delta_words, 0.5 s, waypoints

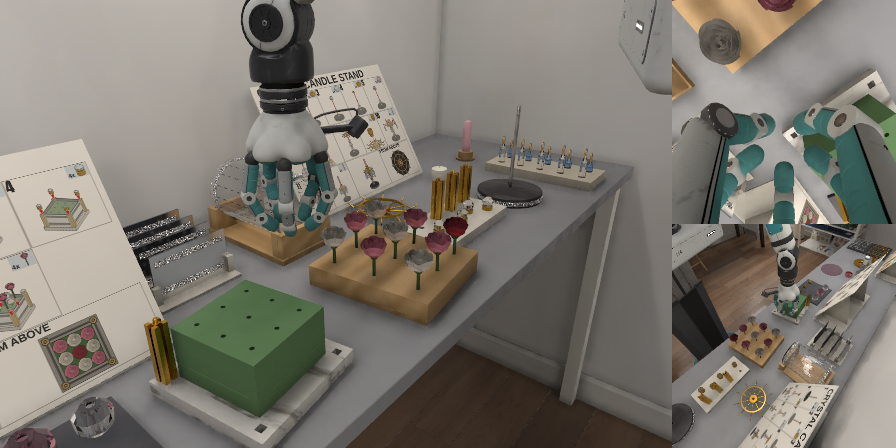R -69 277 638, -1 100 0, -58 -1 -81, 35, tips 0 -26 146, 25 -8 147, 15 21 146, -15 21 146, -25 -8 147. Base. Camera 431, -1 41 91, 100 3 0

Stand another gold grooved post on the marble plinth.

R right 120 up 10 away 135 cw 3t500500500i500500500m500500500r500500500l500500500
